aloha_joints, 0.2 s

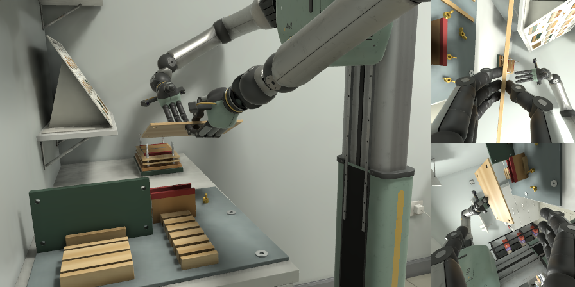R joints 59 80 -85 101 -35 60 -135, 418 -260 1105, -5 96 -29, -23 -29 -93, 117, tips 0 -68 145, 23 66 147, 0 66 146, -23 66 147. L joints 77 61 -120 132 6 -9 -129, 421 18 1094, 34 -84 -42, 1 -44 90, 0, tips 0 10 144, 23 -8 146, 0 -8 146, -23 -8 146. Torso joints 892. Base. Camera 640 908 1236, -28 -94 -21, -96 29 -3
[1.352, 1.067, -2.093, 2.302, 0.102, -0.164, -2.250, 0.00, 0.000, 0.010, 0.144, 0.023, -0.008, 0.146, 0.000, -0.008, 0.146, -0.023, -0.008, 0.146, 1.022, 1.401, -1.488, 1.756, -0.618, 1.039, -2.361, 0.92, 0.000, -0.068, 0.145, 0.023, 0.066, 0.147, 0.000, 0.066, 0.146, -0.023, 0.066, 0.147, 0.892, 0.000, 0.000, 0.000]

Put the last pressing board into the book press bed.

[1.151, 0.970, -2.082, 2.177, 0.359, 0.019, -2.329, 0.00, 0.000, -0.013, 0.131, 0.023, 0.005, 0.140, 0.000, 0.006, 0.140, -0.023, 0.006, 0.140, 0.918, 1.378, -1.470, 1.778, -0.393, 1.095, -2.374, 0.93, 0.000, -0.068, 0.145, 0.023, 0.066, 0.147, 0.000, 0.067, 0.146, -0.023, 0.066, 0.147, 0.893, 0.000, 0.000, 0.000]
